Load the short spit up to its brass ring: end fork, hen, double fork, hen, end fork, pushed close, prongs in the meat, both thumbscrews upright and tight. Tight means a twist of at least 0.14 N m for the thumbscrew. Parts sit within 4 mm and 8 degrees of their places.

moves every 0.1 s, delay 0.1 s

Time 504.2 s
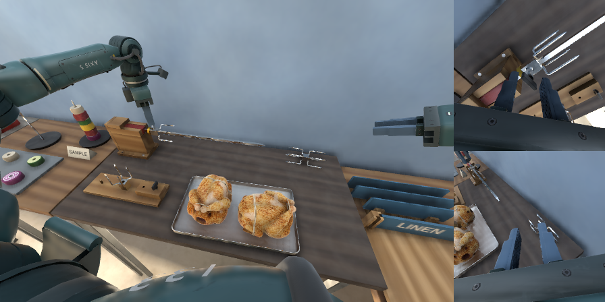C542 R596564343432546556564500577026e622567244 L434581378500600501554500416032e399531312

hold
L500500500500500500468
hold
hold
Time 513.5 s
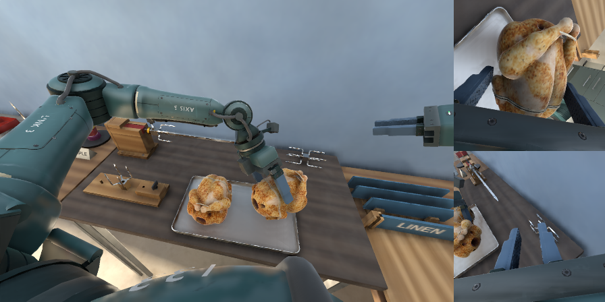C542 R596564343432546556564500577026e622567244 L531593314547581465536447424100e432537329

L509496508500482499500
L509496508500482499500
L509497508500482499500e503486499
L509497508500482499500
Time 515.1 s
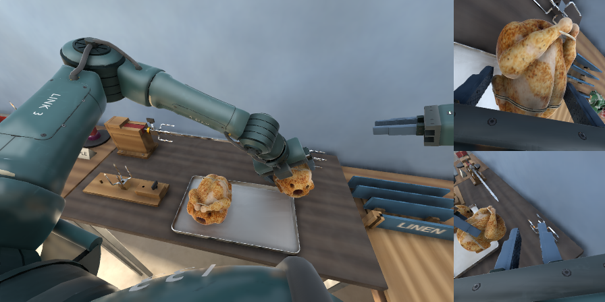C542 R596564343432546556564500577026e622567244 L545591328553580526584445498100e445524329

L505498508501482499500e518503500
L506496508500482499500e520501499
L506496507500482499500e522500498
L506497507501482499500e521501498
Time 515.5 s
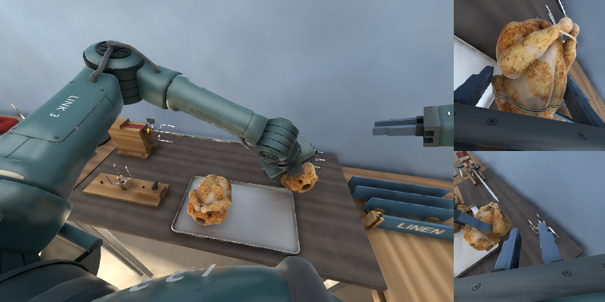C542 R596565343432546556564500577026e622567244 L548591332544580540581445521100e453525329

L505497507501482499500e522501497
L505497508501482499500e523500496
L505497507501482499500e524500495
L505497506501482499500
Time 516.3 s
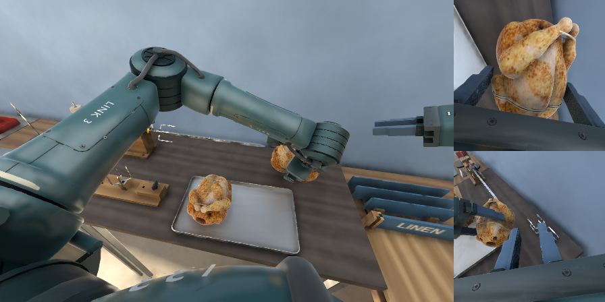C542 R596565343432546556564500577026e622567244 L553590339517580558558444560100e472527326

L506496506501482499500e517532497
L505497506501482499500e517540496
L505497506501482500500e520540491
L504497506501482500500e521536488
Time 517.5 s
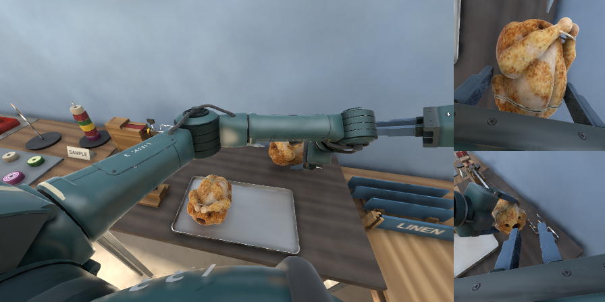C542 R596565343432546556564500577026e622567243 L554590351487580559518443580100e487550319

hold
L500498499501499501500
hold
hold
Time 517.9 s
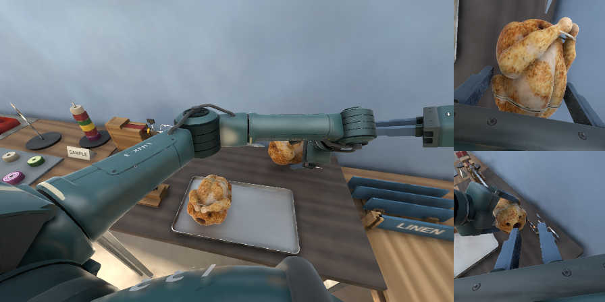C542 R596565343432546556564500577026e622567243 L554590352486579559518443580100e487550319

L498498500
L495498501502500501500
L490498502
L486497502502500501500
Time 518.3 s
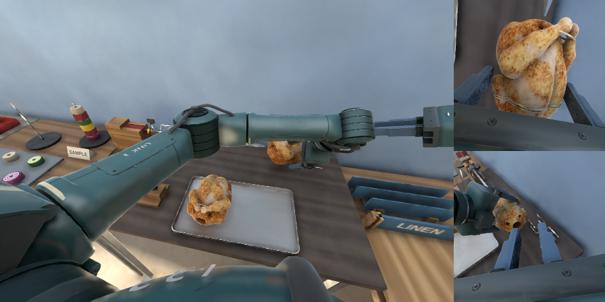C542 R596565343432546556564500577026e622567243 L553590352485579560518442580100e486550320

L482497503502500501500
L479498504502500501500
L476498505
L475498505
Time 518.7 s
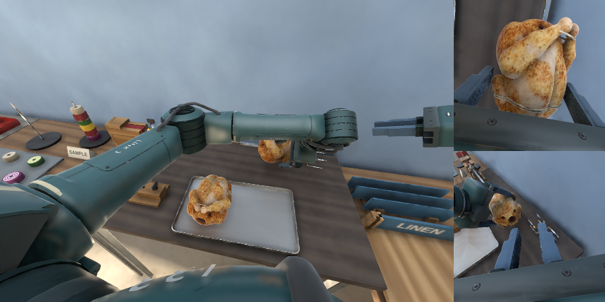C542 R596565343432546556564500577026e622567243 L545590354485577562518441579100e479551323

L471497505
L468497506
L465497507
L463498507
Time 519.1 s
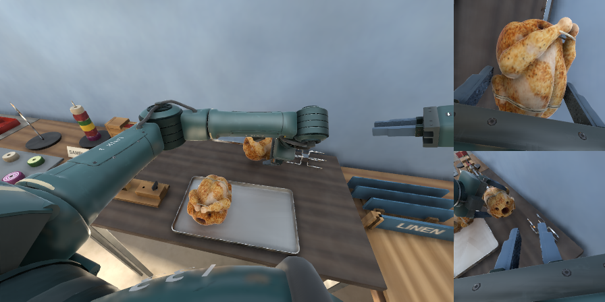C542 R596565343432546556564500577026e622567243 L532590356485577562518441579100e467552327

L462498507
L462497508
L463497508
L463497507
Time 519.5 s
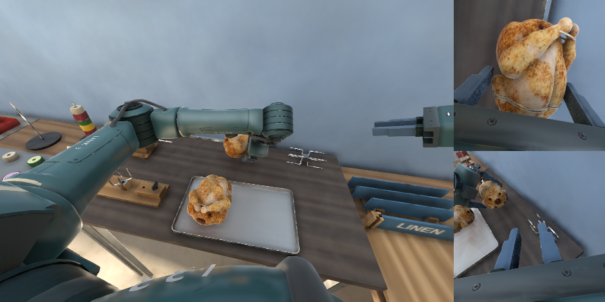C542 R596565343432546556564500577026e622567243 L516589360485577562518441579100e451552329

L462498507
L462497507
L462497508
L463497507
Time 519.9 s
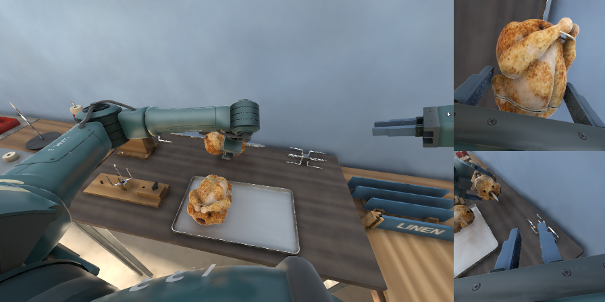C542 R596565343432546556564500577026e622567243 L499590363485577562518441579100e435552328

L463497507
L462497507
L462497507
L462497508501499501500
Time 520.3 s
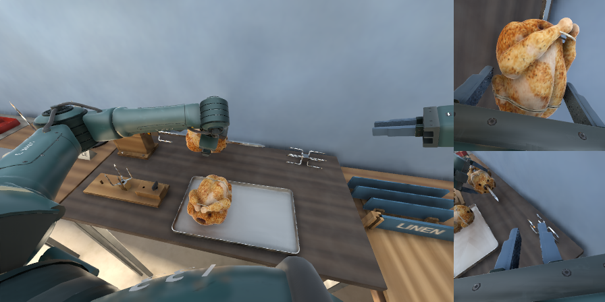C542 R596565343432546556564500577026e622567243 L483589367485577562518441579100e419551324

L463497508e470492485
L464497507
L467497506
L472497505
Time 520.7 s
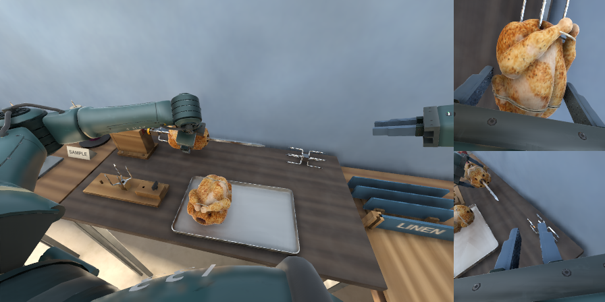C542 R596565343432546556564500577026e622567243 L468589370484577562518441579100e405549317

L479497504
L485497502
L491497501
L495497500
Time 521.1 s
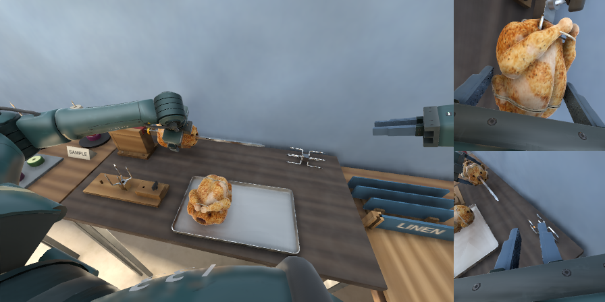C542 R596565343432546556564500577026e622567243 L459589372485577562518441579100e398548311

hold
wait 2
L500498499501500501500
hold
hold
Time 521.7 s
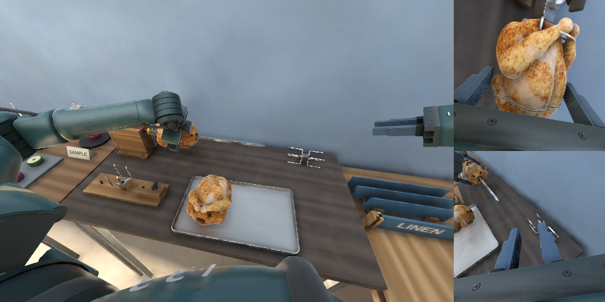C542 R596565343432546556564500577026e622567243 L459589372485577562518441579100e397548311

hold
L500497499
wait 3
L500500500500500500510
L500500500500500500508
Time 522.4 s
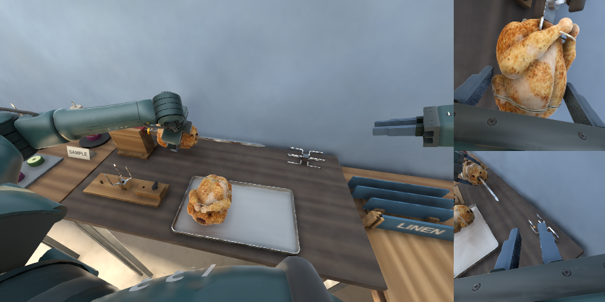C542 R596565343432546556564500577026e622567243 L459589371485577562518441579100e398548311

hold
hold
R500501500 L500500499
R499503501501499498500 L501497497
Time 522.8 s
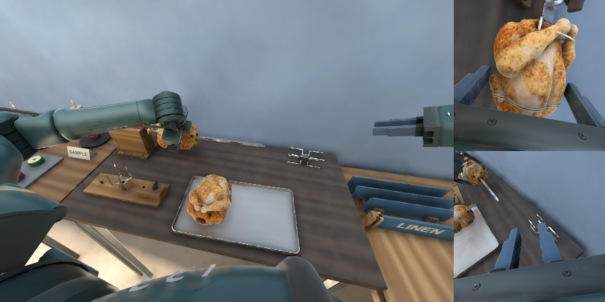C542 R596565343432546556564500577026e622567244 L459589372485577562518441578108e398548311

R498507502502499496500 L502492494
R496512503504498494500 L503485488
R494517504506497491500 L502479483
R492522505508497487500 L499475479
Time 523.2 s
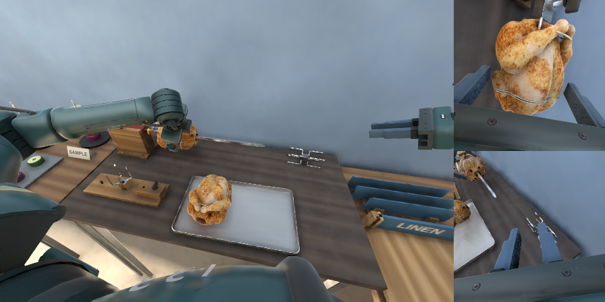C542 R595568344433548557562495578026e622568244 L460586369485577562519441579108e397547311

R490525506509497486500 L493477478
R490526507509496486500 L483482480
R491525507509496486500 L475488483
R490525506510496485500 L473493486
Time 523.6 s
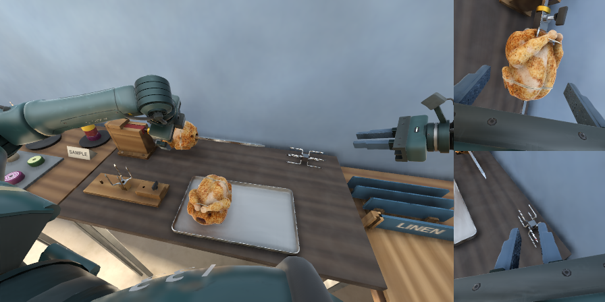C542 R591578347440553560555473579026e620572243 L457576360485577562519441578108e393544307

R491525506510496485500 L475496489
R491525507509496485500 L482498494
R491525507509497486500 L490500497
R491526507509497486500 L495500498
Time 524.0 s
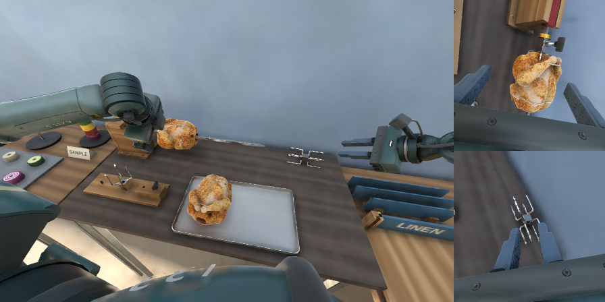C542 R587589349449557564541451577026e619576242 L447574355485577562519441578108e385541297

R491524507509496486500 L498500499
R492521506508496487500 L499500500
R493518505506498489500
R495513503504499493500
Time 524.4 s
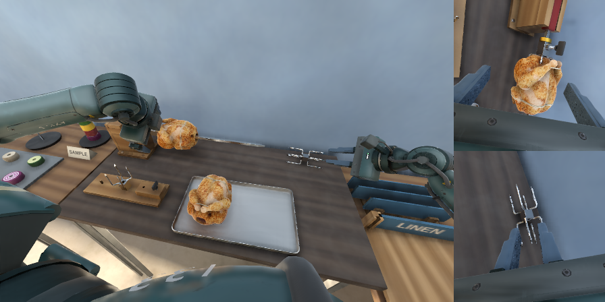C542 R583599352457558569525434571026e617580241 L445574355485577562519441578108e384541296

R498507502503499496500
R499503501
R499502501500500499500
hold
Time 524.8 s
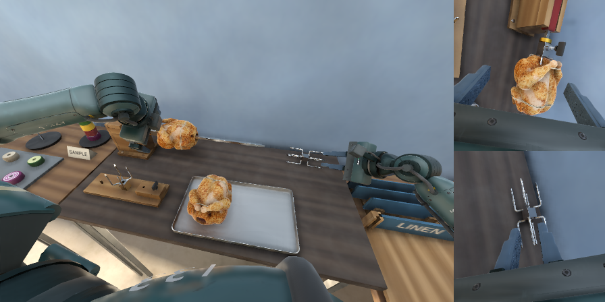C542 R582603353460558571519429568026e616581241 L445574355485577562519441579108e384541296

hold
hold
R499501502
R498503504
R496507509
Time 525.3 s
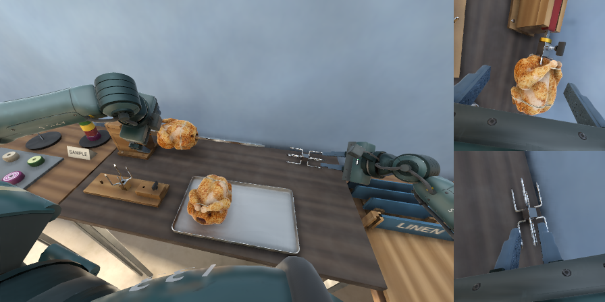C542 R582603354460558571518429568026e616581241 L445574355485577562519441578108e384541296

R494510512500500500490
R492512515
R492513516
R493511513
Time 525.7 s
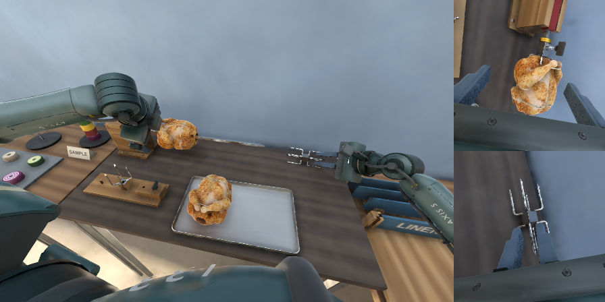C542 R579607358460558571518430569016e612583246 L445574355485577562519441578108e384541296

R495508510
R498504506
R499502503
hold
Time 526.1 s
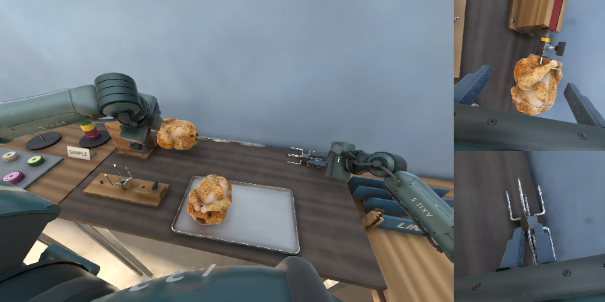C542 R577611363460559571518430569016e609584250 L445574355485577562519441578108e384541296

hold
R500500500500500500484
hold
hold
hold
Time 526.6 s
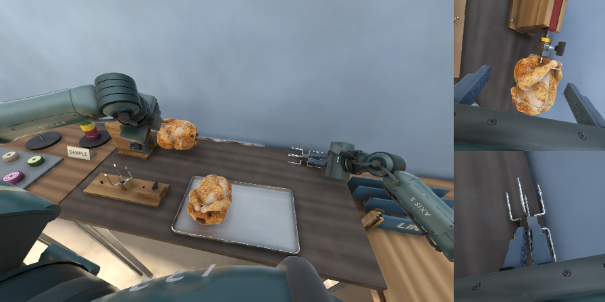C542 R577611363460558571518430569006e609584250 L445574355485577562519441578108e384541296

hold
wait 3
R500495500
R499489499
R494481497500499500500
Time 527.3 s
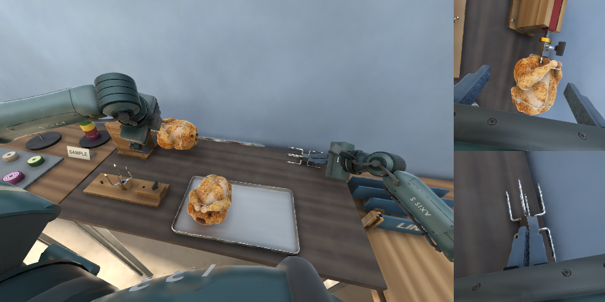C542 R577611363460559571518430569003e609584250 L445574355485577562519441579108e384541296

R487476493
R478474489500498500500
R471475486
R466476484501497500500
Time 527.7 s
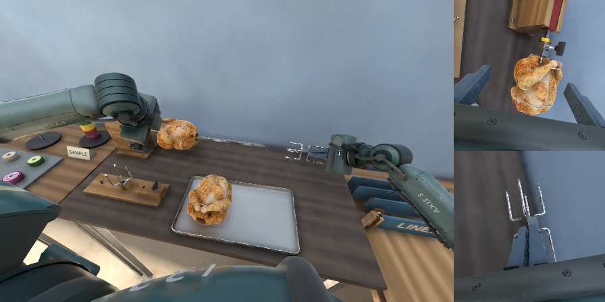C542 R571601360459559570517430569003e611581250 L445574355485577562519441579108e384541296

R463478483501497501500
R462481485500497501500
R461484489
R465489495500499500500
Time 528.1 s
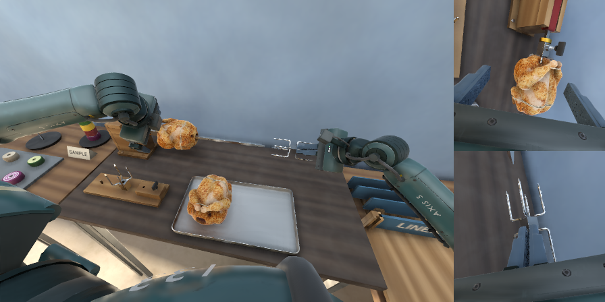C542 R556592354456558569515429569003e611581251 L445574355485577562519441579108e384541296

R469494499e485506513
R478497501
R486498501
R494499501
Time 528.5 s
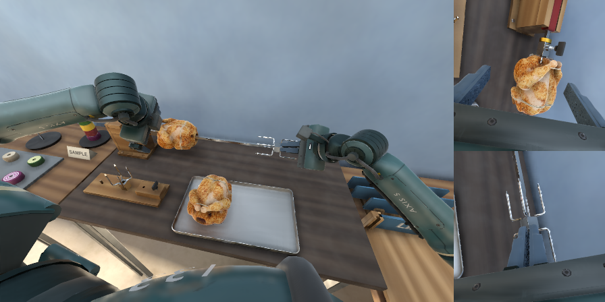C542 R543589353456558568514430569003e605583256 L445574355485577562519441579108e384541296

R497499501
R499500500
hold
hold
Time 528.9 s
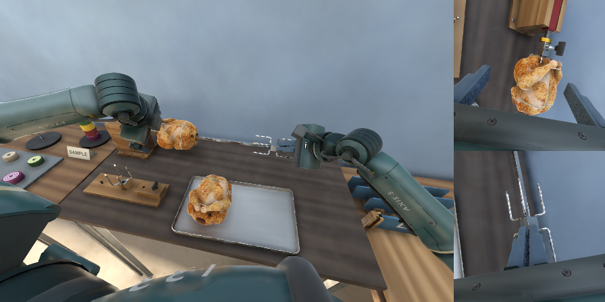C542 R541589353456558568514429569003e604583257 L445574355485577562519441579108e384541296

hold
R498500500
R496500501
R493500502
R490500502
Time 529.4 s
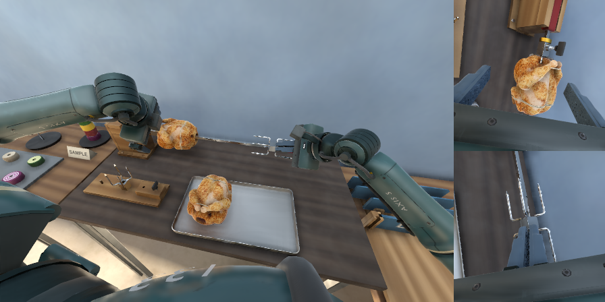C542 R540589353456558568514429569003e604583257 L445574355485577562519441579108e384541296

R487501502500499500500
R486501503
R484500504
R482500504
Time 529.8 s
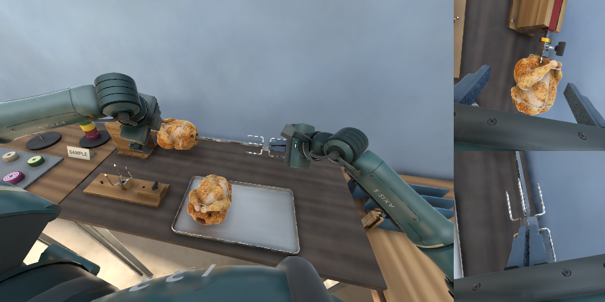C542 R535589354455558568514429570003e601583260 L445574355485577562519441579108e384541296

R478500504
R474499505
R469499506
R466499507
